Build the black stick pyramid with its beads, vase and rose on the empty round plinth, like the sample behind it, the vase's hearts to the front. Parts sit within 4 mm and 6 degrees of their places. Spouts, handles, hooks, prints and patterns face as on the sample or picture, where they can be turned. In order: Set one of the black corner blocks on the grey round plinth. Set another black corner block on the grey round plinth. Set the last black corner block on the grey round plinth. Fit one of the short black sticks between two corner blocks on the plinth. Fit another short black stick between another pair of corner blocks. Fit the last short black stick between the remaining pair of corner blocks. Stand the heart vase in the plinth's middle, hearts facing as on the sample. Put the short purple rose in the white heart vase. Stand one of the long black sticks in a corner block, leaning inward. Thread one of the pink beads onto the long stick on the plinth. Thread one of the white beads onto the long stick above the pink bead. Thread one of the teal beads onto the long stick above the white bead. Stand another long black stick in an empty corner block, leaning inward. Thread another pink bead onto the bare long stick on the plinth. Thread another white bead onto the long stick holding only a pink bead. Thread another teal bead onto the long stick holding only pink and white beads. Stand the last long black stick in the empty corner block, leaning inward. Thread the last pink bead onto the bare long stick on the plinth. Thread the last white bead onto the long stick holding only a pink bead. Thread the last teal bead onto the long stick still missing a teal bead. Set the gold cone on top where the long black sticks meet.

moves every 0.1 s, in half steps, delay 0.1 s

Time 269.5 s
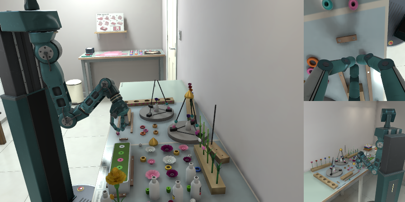C521 R458645526501600505422498563006t500492651i512507652m489506652e391628525

hold
hold
R499496487t500494500i501501500m499501499
R498494469498496501500t500488500i506504500m494504499
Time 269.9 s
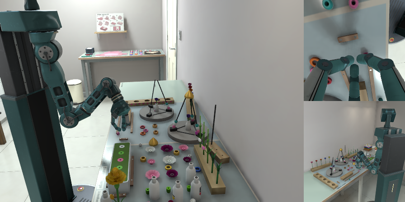C521 R458645525500600506423497564008t500490652i512507653m488507653e393628525

R498490444496494500500t500488500i507504500m493504500
R496488424495492498500
R493492414496490500500i504502500
R493498414494490501500
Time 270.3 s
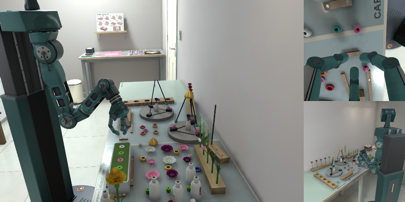C521 R458643512500600503420498560026t500478652i518511653m482511653e393628524

R496506436496494500500
R499510462497496499500
R498506485
hold
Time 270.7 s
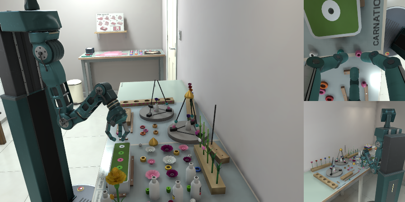C521 R457644500500600501417499556028t500478652i520511652m481511653e392628521

R500500500
hold
hold
R497504499497500499500
R496510497
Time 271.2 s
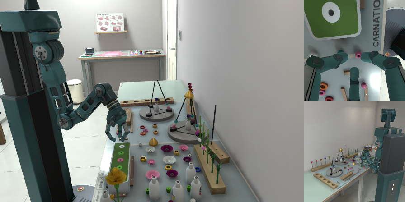C521 R457645500500600500417500556028t500478652i520511652m481511653e392628521

R497528499
R497544499
R500540500
R500526500
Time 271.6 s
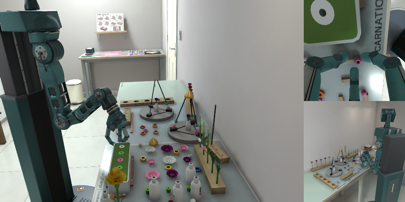C521 R456651499500600500417500556028t500478652i520511652m481511653e387628522

R500512500500498500500
hold
hold
Rt500509500i492496500m499501500
Rt500512500m510494499
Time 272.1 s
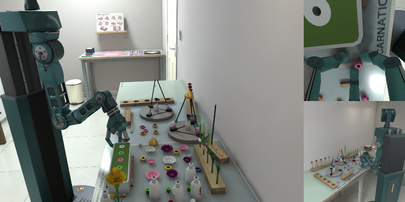C521 R456654499500600500417500556028t500478652i520511652m481511653e386628523

Rm511494500
Ri495497500
Ri495497499
Ri492495497
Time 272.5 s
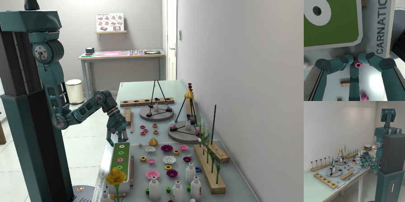C521 R456653500500600500417500556013t500489652i515509654m486508654e386628523

Ri489494495m505497498
Ri488493493
Ri487493492
hold
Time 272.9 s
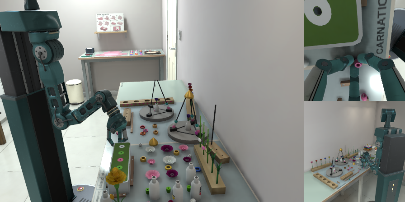C521 R456653499500600500417500556011t500490652i513508654m486508655e386628523

hold
hold
R501498502
R501490502
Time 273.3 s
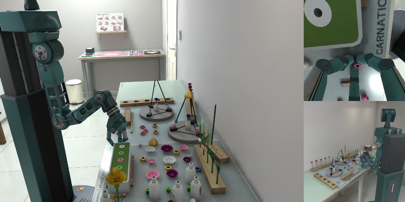C521 R456653499500600500417501556011t500489652i512507652m485509655e386628523

R500474500
R503462501500504500500i504502502
R519462510512520500500i506504503
R540468519523538501500i508505504
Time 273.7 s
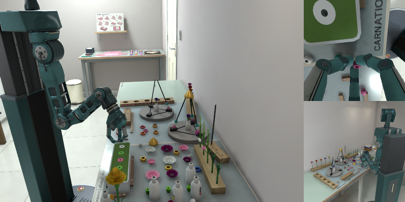C521 R457648499500600500418500557011t500489652i510506651m483510656e389628522

R562476529528548500500
R577484539531552501500i497498500
R587490545530552499500i491495497
R592494549528550500500
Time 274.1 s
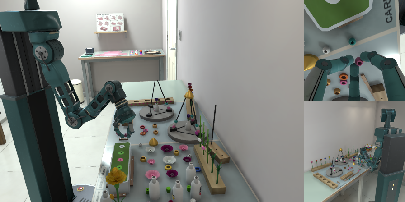C521 R469643506503598519440486579013t500490652i519511656m490506653e406625519

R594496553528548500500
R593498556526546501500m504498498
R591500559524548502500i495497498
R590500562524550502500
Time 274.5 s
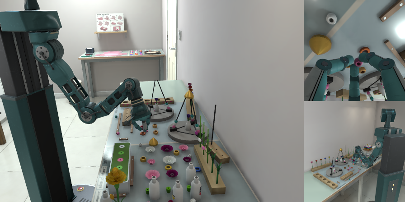C521 R490642518512592536472468591012t500490652i516509655m488507654e422618519

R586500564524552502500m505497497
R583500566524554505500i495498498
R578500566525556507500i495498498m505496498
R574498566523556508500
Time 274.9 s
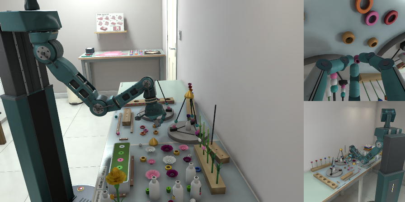C521 R509642532525586545509452587008t500490652i514508654m491505652e436610523

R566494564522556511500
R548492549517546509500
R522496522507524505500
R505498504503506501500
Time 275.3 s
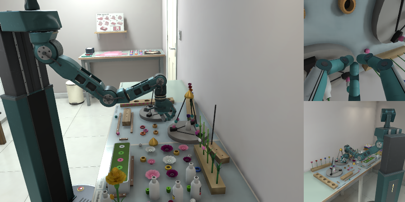C521 R523641546537581546544442568005t500489652i512507653m493504652e446600527

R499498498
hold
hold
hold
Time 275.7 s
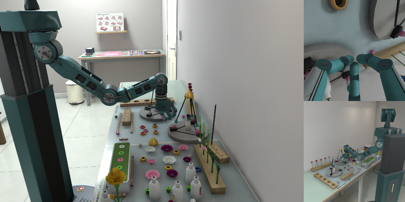C521 R524640546538581546546441566005t500489652i512507653m493504652e446600528

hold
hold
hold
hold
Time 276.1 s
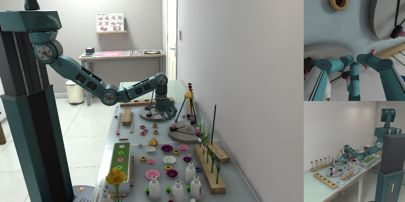C521 R524640546538581546546441566005t500489652i512507653m493504652e446600528

hold
R503500505496494497500
R504498511492484493500
R508496523484472488500
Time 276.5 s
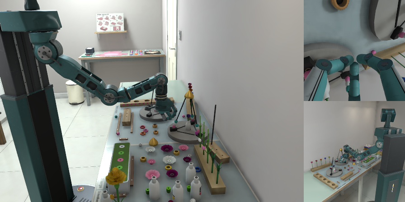C521 R524640547537581545543442569005t500489652i512507653m493504652e446600528

R511498528479462482500
R515498531475456480500
R515498531475454480500
R516498528475454480500
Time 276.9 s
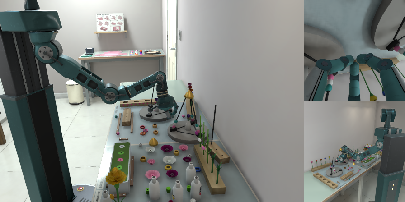C521 R527640553535584543512451586005t500489652i512507653m493504652e446600533

R515500523472452479500
R517500522472452479500
R519500521472454479500
R519500521472454479500
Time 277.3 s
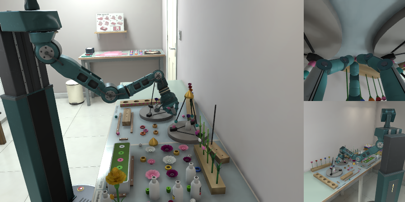C521 R531640558533587537473471592005t500489652i512507653m493504652e444600538

R518502520473454481500
R516502521473454481500
R516500521472456479500
R517500522471456477500
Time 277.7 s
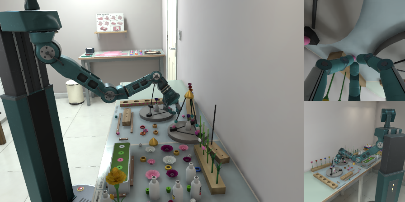C521 R534640562534589530440496580005t500489652i512507653m493504652e443602541

R517502522472454479500
R515504523470454480500
R515504523470456480500
R515504523471456477500
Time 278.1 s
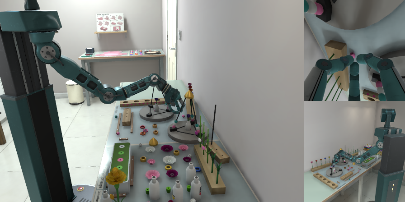C521 R538641567539589523418522553005t500489652i512507653m493504652e440603543

R515504526471456477500
R513506527469456478500
R513508527469458478500
R514512522471460477500
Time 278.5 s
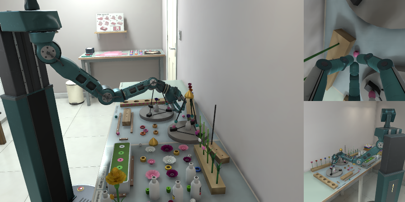C521 R542642573547587516412544516005t500489652i512507653m493504652e438605544

R514514517471462477500
R510516510477472483500
R507512505487482489500
R503506501494492494500
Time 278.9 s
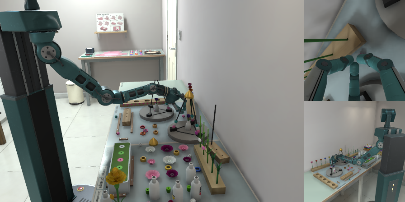C521 R545645576555583512419556485005t500489652i512507653m493504652e437606544

R500502500
hold
hold
Rt500498500i507504499m490506500
hold
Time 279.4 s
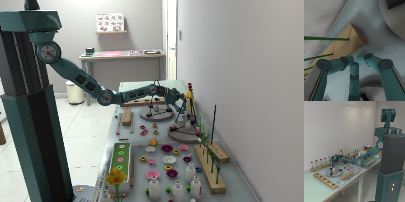C521 R545645576556582512420557483005t500489652i512507653m493504652e436606543

Rt500499500m490506500
Rm494504501
hold
hold
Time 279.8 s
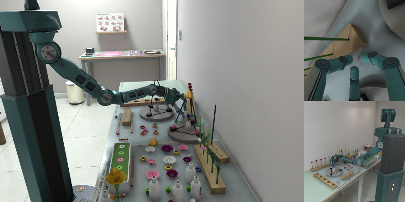C521 R545645576556582512420557483018t500488652i518511652m483510652e436606543

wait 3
Rt500521488
Rt500532475
Rt500530473
Rt500524470
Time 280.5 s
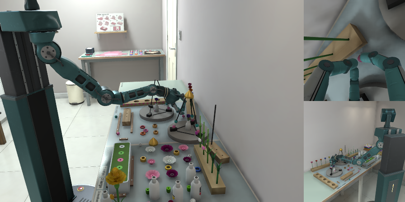C521 R545645576556582512420557483016t500506642i519511652m482511653e436606543

Rt500513480
Rt500507484
Rt500502491
Rt500500495
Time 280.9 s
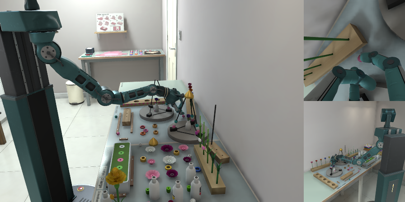C521 R545645576556582512420557483031t500529612i519511652m482511653e436606543

Rt500499496
Rt500499496
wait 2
R503508501t500499500
R504516500t500499500
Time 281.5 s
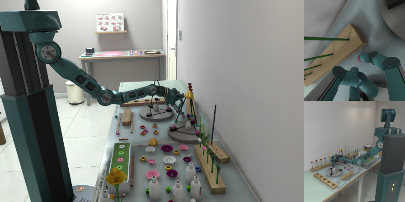C521 R545645576556582512420557483031t500529604i519511652m482511653e436606543

R507522501t500499499
R509522500
R507518501t500500498
R503516501t500500499
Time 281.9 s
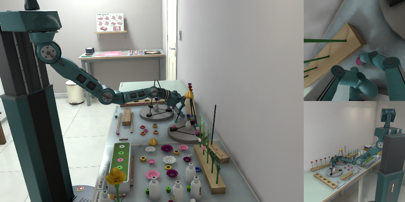C521 R547649576556582512420557483030t500528603i519511652m482511653e438605544

R501512502t500501500
R501508502t500501502
hold
Rt500501502
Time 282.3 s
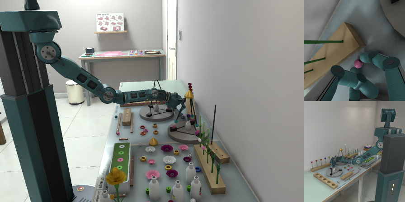C521 R547652576556582512420557483031t500529603i519511652m482510653e439603544

Rt500501502m499501500
Rt500500503m498501500
Rt500500502i497498501m499500500
Rm503498500
hold
Ri497498500
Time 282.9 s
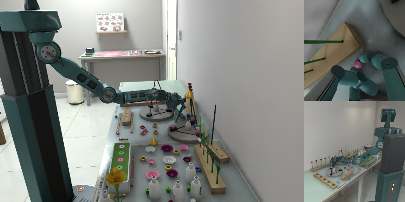C521 R547652577556582512420557483029t500529607i516510653m483510652e439603544

Rt500500499i497498500m503498500
Ri496498500
Rt500500501i496498499
Rt500500501m503498500
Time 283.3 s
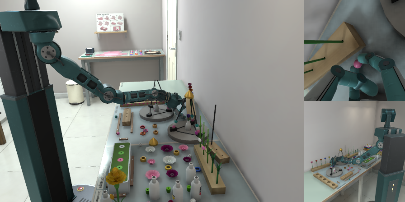C521 R547652577556582512420557483025t500529606i514508653m485509653e439603544

Rm504498499
Ri499500499m505497499
Rt500500499i501500499m505497498
Ri502501499m505497497
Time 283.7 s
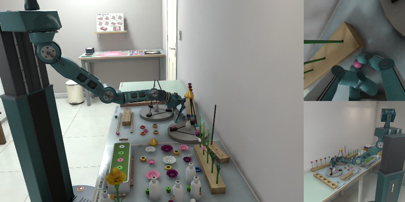C521 R547652577556582512420557483024t500529607i514508653m486508653e439603544

Rm503498498
Ri500500499m501499498
R500494500i497498499m499501500e503490501
R500482500i495497499m497502500e503478501
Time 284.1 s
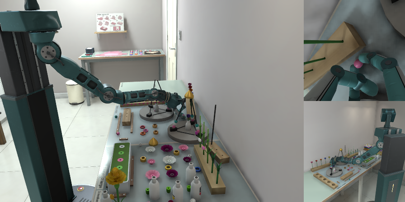C521 R547652577556582512420557483025t500530606i516509653m488507651e439603544

R500466500i496498500m496502502e502466499
R499456498i497498500m496502501e502460499
R499448498t500500499i497498500m498501502e499458498
R500444500i498499500m501500501e499458498
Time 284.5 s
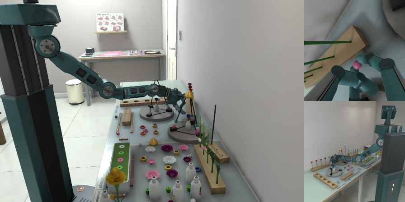C521 R547644577556582512420557483025t500529606i513507653m484509653e440597544

R500450500t500500501i501500500m502499500e500458500
R500500500m504498498e500492500
Ri503502499m505497497e500518500
Ri503502500m506496497
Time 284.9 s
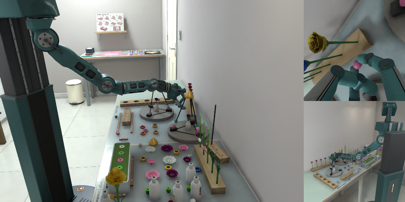C521 R547640576556582512420557483025t500530606i513508653m485509653e439590544

Rm507496497
Rm505497498
Rt500500499i497499499m502499499
Ri494497498m499501501
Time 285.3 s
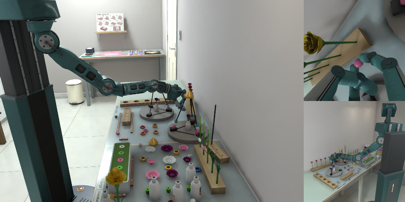C521 R547639577556582512420558483024t500530607i517510653m490506651e439592544

Ri491495497m496503502
Rt500500501i491495497m494504503
Ri491495497m494504502
hold
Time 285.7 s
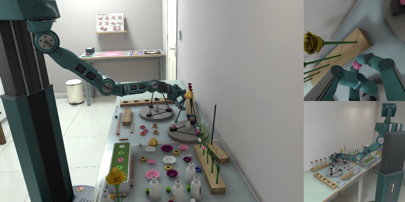C521 R547640577556582512420557483024t500530606i511506652m483510654e439592544

Ri498499500m502499499
Ri505503502m508495496
Ri502501501m505497497
Ri506503500m510494497
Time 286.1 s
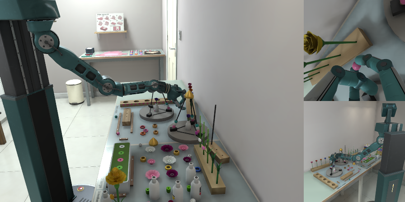C521 R547640577556582512420557483024t500530607i511506652m483510653e439592544

Ri506503499
Rm507496499
Ri504502499m507496499
Ri498499497
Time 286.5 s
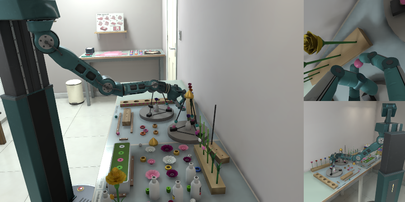C521 R547640577556582512420557483025t500530607i518510652m490506652e439592544

Ri492496496m502499500
hold
Rm496502499
Rm494503500
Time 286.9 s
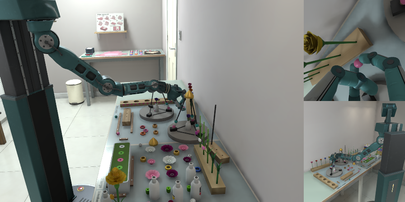C521 R547640577556582512420557483023t500530607i516509650m490506653e439592544

Rm494503500
Rm496502499
Rt500500499m501500498
Rt500500498m505497497
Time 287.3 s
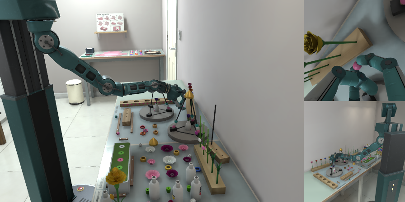C521 R547640577556582512420557483025t500529607i512507648m483510653e439592544

R499498498504502500500m509495497
R500496496511506503500m507496500
R498496492519512505500t500500501
R499494489524516505500m506497500
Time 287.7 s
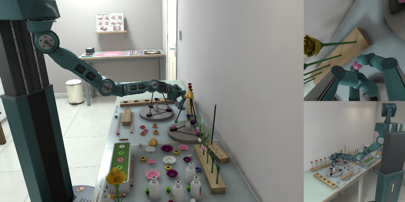C521 R547639576555582515419557489024t500530605i513507649m486508653e439592544

R495494487526516506500m508496499
R495494487529518507500t500499498m508495497
R496494489529518507500
R496494489526518506500
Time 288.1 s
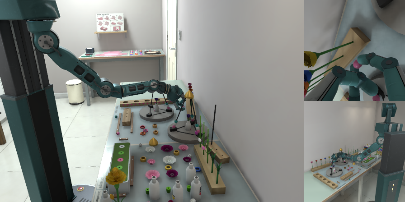C521 R546638574554580525416553511023t500529605i514508649m488507655e438594542

R496496489526518506500
R496496489526518506500
R496494489528518505500
R496494489528518505500
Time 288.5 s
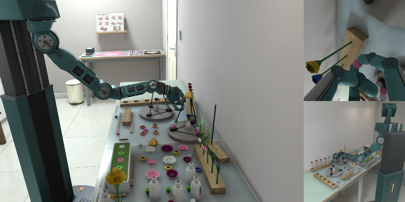C521 R545637572555577533417545533022t500529604i514508649m488507654e436596540

R496494489526518506500
R495496491526518506500
R495496491526518506500
R494496490528518505500
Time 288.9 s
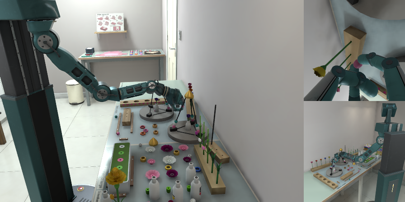C521 R544635570557571541421533552022t500528604i514508649m488507654e434598538

R494496490528518505500
R494496490526518506500
R495496491526518506500
R493498492525518504500
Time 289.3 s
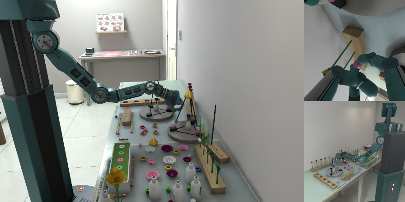C521 R543634567560564547429517568022t500529604i514508649m488507654e432600536

R493498492525518504500
R493498492528520505500
R493498492528520505500
R492498493526518506500
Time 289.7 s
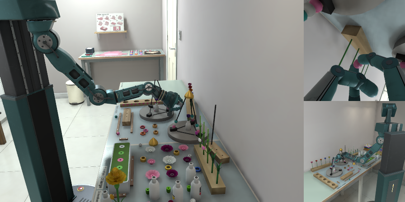C521 R542634566565556551439499579022t500529604i514508649m488507654e430602535

R492496493525518504500
R492498493527520503500
R492498493528520505500
R492498493526518506500
